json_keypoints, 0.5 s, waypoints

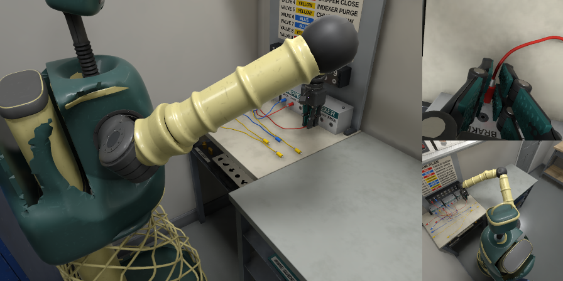R 773 -126 919, 0 -1 -100, -2 100 -1, 12. Base. Camera -24 -911 1585, 35 75 -56, 88 -47 -9
{"arm": {"points": [772.9, -125.9, 1039.5, 773.5, -142.4, 919.6, 773.0, -110.6, 919.4]}, "base": [0.0, 0.0, 0.000]}

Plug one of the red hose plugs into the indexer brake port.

{"arm": {"points": [795.3, -122.3, 1037.4, 795.8, -133.0, 917.4, 795.7, -112.6, 917.3]}, "base": [-0.3, 0.0, 0.000]}
